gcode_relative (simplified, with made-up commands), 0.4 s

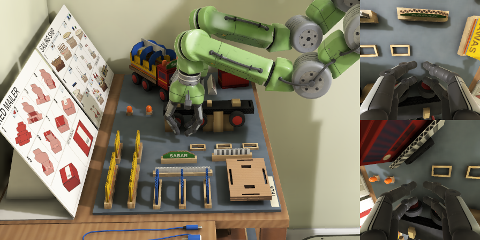R 599 -90 57, 27 5 -96, -96 1 -27, 11, tips 18 -14 146, 18 14 146, -18 14 146, -18 -13 146. L 601 83 55, 13 -10 -99, 99 -1 13, 11, tips 18 14 146, 18 -14 147, -18 -13 147, -18 14 146. Base. Camera 577 1554 833, 2 -89 -46, -100 -1 -3

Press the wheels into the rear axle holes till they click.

T1 G91 G1 X15.0 Y9.6 Z0.3 A0.0 B0.0 C0.0 S11.6
T2 G91 G1 X15.3 Y-9.1 Z0.4 A0.0 B0.0 C0.0 S11.6
